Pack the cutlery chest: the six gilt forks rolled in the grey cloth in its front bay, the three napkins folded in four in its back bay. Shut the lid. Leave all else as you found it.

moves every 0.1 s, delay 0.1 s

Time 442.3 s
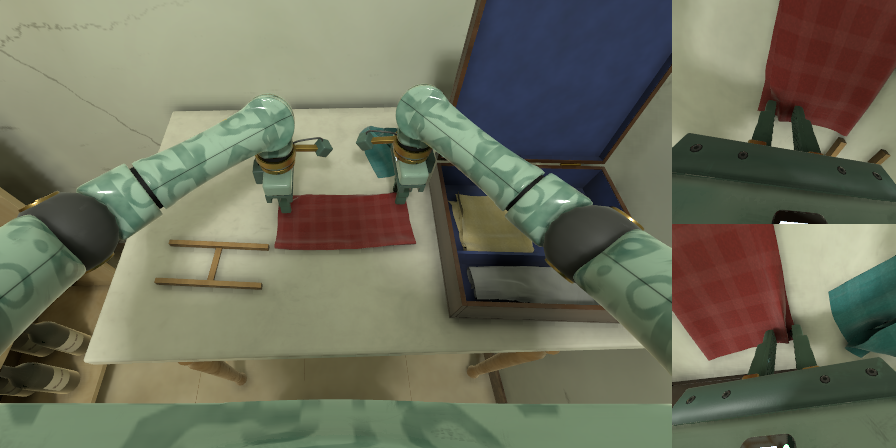C558 R536640353500600500496500600022e575583292 L476641346500600500505500400022e427580294 E500558

R500485501 L500486501
R500486502 L500486501
R500491501 L500491501
hold
hold
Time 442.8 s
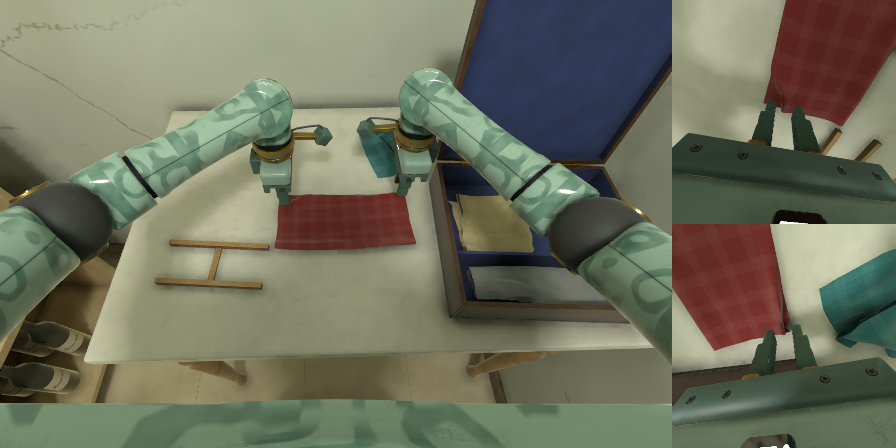C558 R536634353500600500496500600022e576581293 L476635347500600500505500400022e426577295 E500558

hold
R497497503500494500534 L503497492501494499534
R493495506500488500500 L506495485501488498500
R491494507500486500500 L507495482501487497500
R491495507501486500500 L508496483501487497500
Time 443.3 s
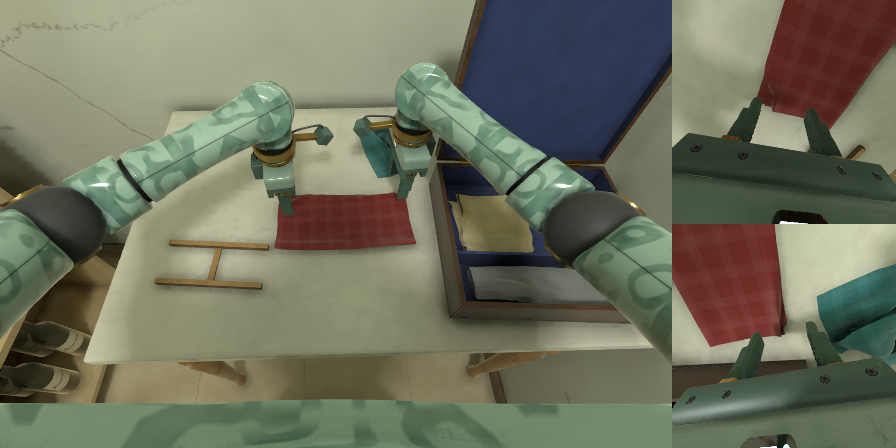C558 R534632355500600500485500599056e574580294 L477634344502600501516501401056e424578294 E500558

R491495506501486500500 L509496483501486497500
R491495505500486500500 L509496484501486497500
R491496504500486500500 L509496485501486497500
R491497504500487500500 L508497487501486498500
R491496503500487500500 L509497488500487498500
